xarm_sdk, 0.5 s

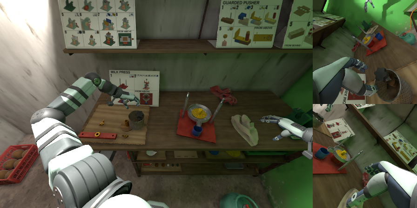R 696 -191 243, 22 35 -91, 49 77 41, 81, tips 13 -10 103, 18 89 104, 3 90 105, -11 90 102. L 431 477 210, 8 -6 -100, -82 56 -10, 50, tips 13 -8 105, 19 -71 106, 5 -71 105, -8 -34 56. Base. Head 37 44. Camera 120 52 710, 57 44 -69, 61 -80 0
right.set_servo_cartesian([695.5, -190.8, 243.1, 155.7, -0.2, 147.3])
right.set_gripper_position(850)
right.move_thumb(12.5, -10.4, 103.3)
right.move_index(17.8, 89.0, 104.3)
right.move_middle(3.3, 89.6, 105.3)
right.move_ring(-10.6, 89.9, 102.2)
left.set_servo_cartesian([431.1, 476.7, 210.1, -174.3, -0.4, -124.2])
left.set_gripper_position(528)
left.move_thumb(13.0, -8.0, 104.7)
left.move_index(19.5, -70.8, 105.6)
left.move_middle(5.4, -70.7, 105.1)
left.move_ring(-8.5, -33.8, 56.0)
base.move(0.0, 0.0, 0.0)
head.move(37.3, 43.5)

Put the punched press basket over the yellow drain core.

right.set_servo_cartesian([695.6, -191.1, 242.8, 155.7, -0.2, 147.3])
right.move_thumb(12.5, -10.3, 103.3)
left.set_servo_cartesian([417.3, 490.0, 183.7, -170.7, -0.3, -126.3])
left.set_gripper_position(129)
left.move_thumb(13.4, -26.5, 101.7)
left.move_index(19.0, -55.3, 104.5)
left.move_middle(5.4, -55.8, 103.6)
left.move_ring(-8.5, -33.8, 54.5)
base.move(-0.1, -0.1, 0.0)
